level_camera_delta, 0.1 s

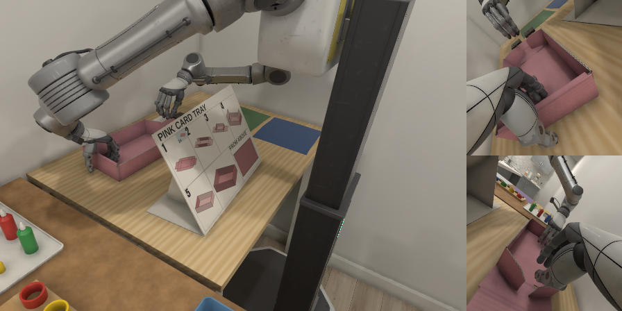R -208 528 1084, -19 94 -28, -52 -34 -78, 11, tips 16 38 134, 24 64 135, 7 66 135, -11 66 131. L -387 607 849, 1 100 0, -55 0 -84, 70, tips 12 -8 134, 25 -94 135, 6 -94 135, -11 -94 131. Base. Camera 630, 4 54 84, 100 -7 0

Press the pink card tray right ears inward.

R512504519498500502495t500503500i500497500m500497501r500498500 L501500501500500500505t500502500i500498500m500499500r500498500 B500500500
